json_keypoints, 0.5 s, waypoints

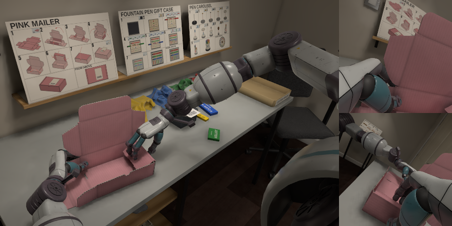R 709 -43 52, 6 30 -95, 18 93 30, 45, tips 21 28 153, 30 93 154, 6 94 154. L 825 152 43, 17 -82 -55, -96 -1 -28, 0, tips 23 -47 152, 32 -67 154, 6 -62 153. Base. Camera 109 525 763, 55 -65 -52, -72 -69 10
{"right": {"points": [702.7, -79.4, 166.5, 703.3, -74.0, 42.2, 715.3, -12.9, 62.1], "thumb": [21.4, 27.8, 152.5], "index": [29.9, 92.5, 154.2], "middle": [6.0, 94.4, 153.9]}, "left": {"points": [804.4, 249.9, 109.4, 815.1, 151.6, 40.6, 834.3, 151.9, 46.2], "thumb": [23.1, -47.3, 152.4], "index": [31.7, -66.8, 154.2], "middle": [6.3, -62.4, 153.3]}, "base": [0.0, 0.0, 0.000]}

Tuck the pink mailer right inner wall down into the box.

{"right": {"points": [710.3, -55.3, 158.0, 706.7, -71.9, 35.8, 717.8, -15.4, 41.5], "thumb": [21.5, 31.3, 152.5], "index": [29.9, 87.7, 154.2], "middle": [6.0, 91.0, 153.9]}, "left": {"points": [804.2, 249.0, 107.4, 815.7, 151.1, 38.2, 834.9, 151.4, 43.8], "thumb": [20.2, -71.2, 142.5], "index": [29.7, -51.1, 147.5], "middle": [7.2, -46.5, 143.4]}, "base": [-0.1, 0.0, 0.000]}
